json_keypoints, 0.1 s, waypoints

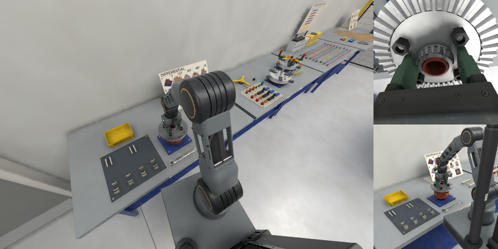R 462 35 988, 0 0 -100, 21 -98 0, 66. Base. Camera 10 137 1564, 58 -25 -77, -39 -92 0
{"arm": {"points": [462.1, 34.7, 1108.2, 453.1, 76.8, 988.2, 470.9, -7.4, 988.2]}, "base": [0.0, 0.0, 0.000]}

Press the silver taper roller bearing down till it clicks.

{"arm": {"points": [462.2, 34.6, 1108.3, 457.4, 57.9, 988.3, 466.8, 11.4, 988.3]}, "base": [-0.2, 0.0, 0.001]}
